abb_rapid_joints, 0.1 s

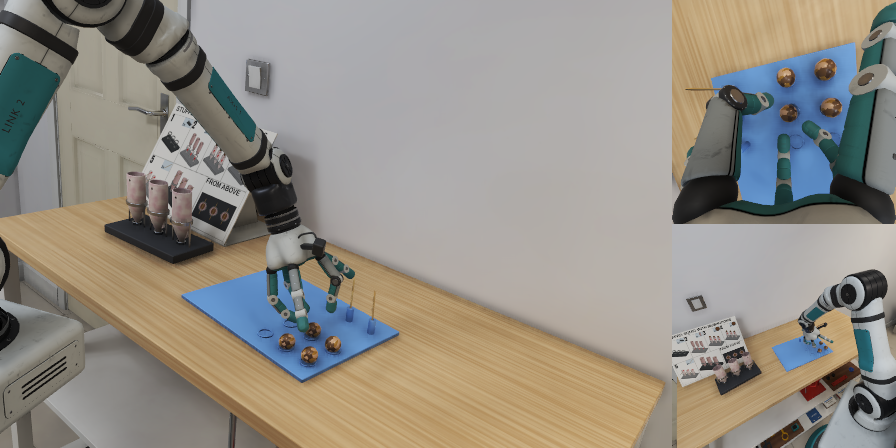R joints 28 21 115 -39 39 -85, 471 -327 885, -3 -43 -90, 5 90 -43, 50, tips 0 -33 147, 112 -36 130, 19 27 147, -20 26 147, -113 -36 129. Torso joints 595. Base. Camera -403 -588 1372, 91 24 -34, 30 -95 11
MoveAbsJ [27.8,21.0,115.3,-38.6,39.1,-85.2], vmax, fine, tool0;
g_MoveTo 49.9;
Set_thumb [0.0,-33.2,146.9];
Set_index [111.7,-36.5,130.2];
Set_middle [19.0,26.8,146.6];
Set_ring [-19.6,26.5,146.5];
Set_little [-112.6,-36.4,129.0];
Set_torso [595.4];
Set_base [0.0,0.0,0.0];

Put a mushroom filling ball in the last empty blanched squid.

MoveAbsJ [27.8,22.3,115.4,-39.6,38.1,-83.9], vmax, fine, tool0;
g_MoveTo 47.1;
Set_thumb [0.0,-30.2,146.9];
Set_index [113.1,-37.0,128.7];
Set_middle [18.0,24.8,146.6];
Set_ring [-17.6,24.5,146.5];
Set_little [-112.2,-36.5,129.4];
Set_base [0.0,0.2,0.0];
